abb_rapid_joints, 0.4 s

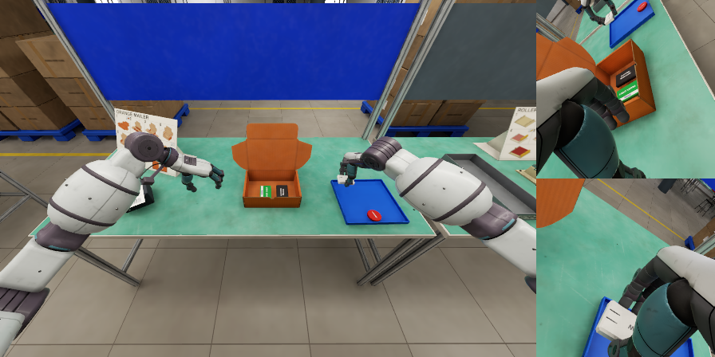R joints 57 55 -44 105 38 -70 45, 739 -348 128, 1 -2 -100, 100 -9 1, 43, tips 21 23 153, 30 87 155, 6 87 154. L joints 46 47 -23 110 75 -78 -44, 648 245 171, 17 4 -98, -26 97 -1, 70, tips 21 -13 153, 30 -104 155, 6 -103 154. Torso joints 515. Base. Head 0 45. Camera 172 0 690, 71 0 -71, 0 -100 0
T_ROB_R: MoveAbsJ [56.7,55.4,-44.1,104.7,38.2,-69.5,44.6], vmax, fine, tool0;
T_ROB_R: g_MoveTo 43.4;
T_ROB_R: Set_thumb [21.5,23.3,153.2];
T_ROB_R: Set_index [30.0,87.4,154.7];
T_ROB_R: Set_middle [5.8,86.9,154.4];
T_ROB_L: MoveAbsJ [46.2,46.9,-22.9,109.6,75.4,-77.9,-44.2], vmax, fine, tool0;
T_ROB_L: g_MoveTo 70.2;
T_ROB_L: Set_thumb [21.3,-12.9,153.3];
T_ROB_L: Set_index [29.8,-103.6,154.5];
T_ROB_L: Set_middle [5.5,-103.4,154.2];
Set_torso [515.3];
Set_base [0.0,0.0,0.0];
Set_head [-0.1,45.0];

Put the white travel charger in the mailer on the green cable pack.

T_ROB_R: MoveAbsJ [58.0,55.8,-44.9,107.9,44.6,-67.0,34.4], vmax, fine, tool0;
T_ROB_R: g_MoveTo 28.6;
T_ROB_R: Set_thumb [22.0,33.0,151.7];
T_ROB_R: Set_index [29.9,81.5,153.7];
T_ROB_R: Set_middle [5.8,83.4,153.2];
T_ROB_L: MoveAbsJ [46.1,47.0,-22.9,109.6,75.5,-77.9,-44.2], vmax, fine, tool0;
T_ROB_L: g_MoveTo 70.5;
T_ROB_L: Set_thumb [21.2,-12.7,153.3];
T_ROB_L: Set_index [29.8,-104.0,154.7];
T_ROB_L: Set_middle [6.1,-103.2,154.7];
Set_base [0.2,-0.1,0.0];
